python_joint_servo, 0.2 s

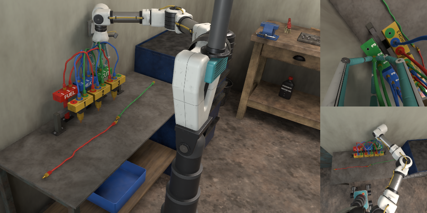R joints 87 43 -91 75 87 -84 -83, 694 -346 192, 4 0 -100, -42 91 -2, 10, tips 0 -10 199, 10 7 199, -9 6 199. Torso joints 438. Base. Camera -290 876 929, 38 -76 -53, -87 -49 8
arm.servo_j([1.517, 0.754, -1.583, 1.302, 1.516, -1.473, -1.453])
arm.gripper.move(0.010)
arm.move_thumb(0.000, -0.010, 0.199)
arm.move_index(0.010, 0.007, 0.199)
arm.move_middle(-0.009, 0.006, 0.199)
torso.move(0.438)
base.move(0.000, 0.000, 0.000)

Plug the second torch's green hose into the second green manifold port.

arm.servo_j([1.524, 0.759, -1.581, 1.311, 1.518, -1.481, -1.458])
arm.move_thumb(0.000, -0.011, 0.198)
arm.move_middle(-0.010, 0.006, 0.198)
